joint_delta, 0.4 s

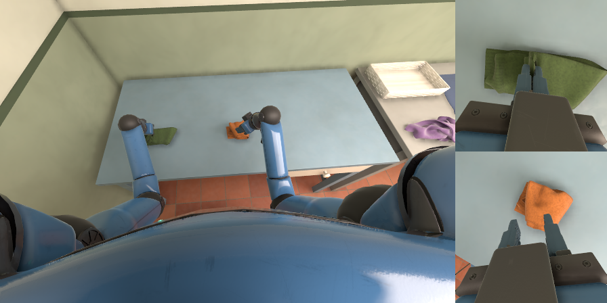R joints -4 6 112 17 -92 -29, 545 -116 913, 41 32 -85, 61 -79 0, 40. L joints 15 14 92 1 -80 -15, 601 354 850, 43 10 -90, 3 -99 -10, 7. Torso joints 676. Base. Camera 93 -5 1581, 44 -4 -90, -9 -100 0

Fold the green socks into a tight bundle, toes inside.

R499500499499500501500 L468487493477522560527 B500500500
